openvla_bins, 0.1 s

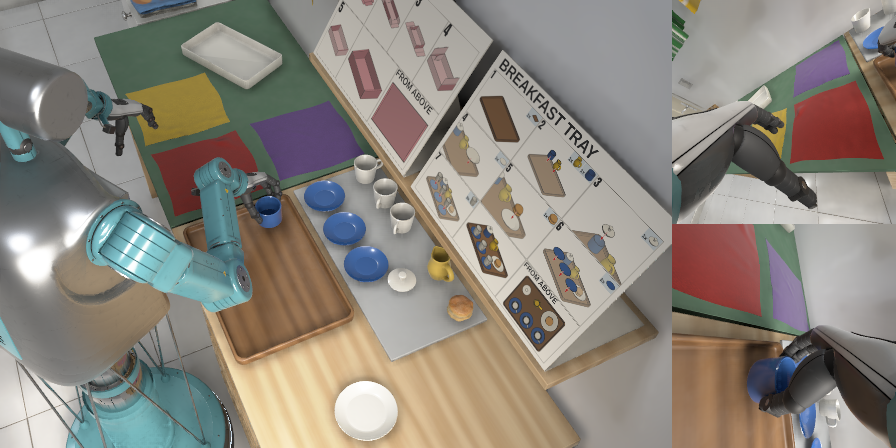R -174 -42 1763, 35 72 60, 43 -70 58, 58, tips 16 7 124, 21 80 125, 4 81 125. L -491 -213 1726, 1 64 77, -57 64 -52, 96, tips 15 12 123, 21 -106 124, 4 -106 125. Base. Camera 1392, -1 -64 -77

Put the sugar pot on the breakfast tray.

127 129 129 128 128 128 115 128 128 128 128 128 128 128 128 128 128 128 128 128 128 128 255 128 128 128 128 128 128 128 128 128 128 128 128
